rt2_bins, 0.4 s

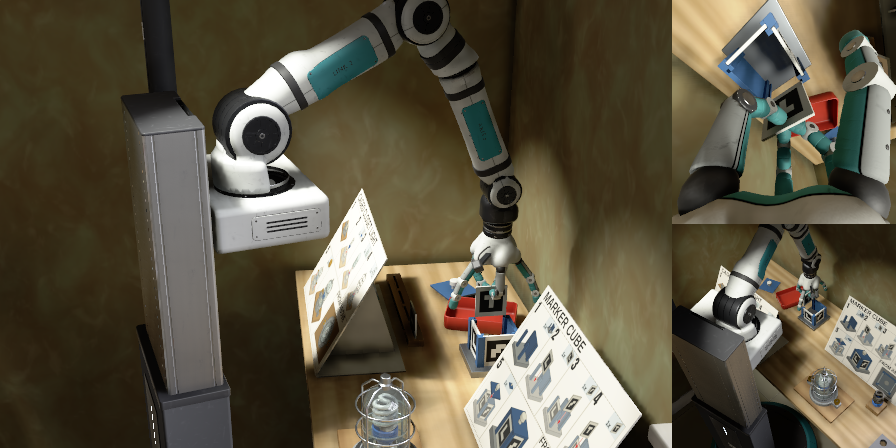R 576 35 143, 3 9 -100, 25 96 9, 2, tips 0 -9 132, 89 -29 145, 6 7 133, -6 7 133, -89 -29 145. Base. Camera -295 -1444 994, 31 87 -38, 94 -34 -2

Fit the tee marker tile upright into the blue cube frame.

0 128 128 123 128 128 128 255 128 128 128 128 128 128 128 128 128 128 128 128 128 128 128 128 128 128
